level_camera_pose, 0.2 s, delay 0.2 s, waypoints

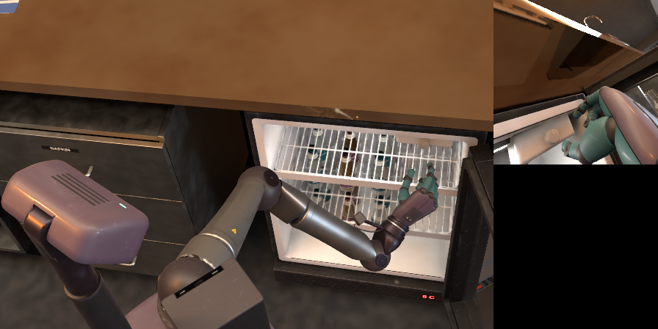R 222 1534 1109, 26 -1 97, 74 -64 -21, 24, tips 14 19 125, 15 74 126, 6 44 74, -10 40 66, -22 39 60. Camera 2336, -11 79 60, 99 13 0
R556884527526499597574436479024t500500500i500500500m500500500r500500500l500500500

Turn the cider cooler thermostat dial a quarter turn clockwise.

R557884528523500597574435482024r500499500l501500501
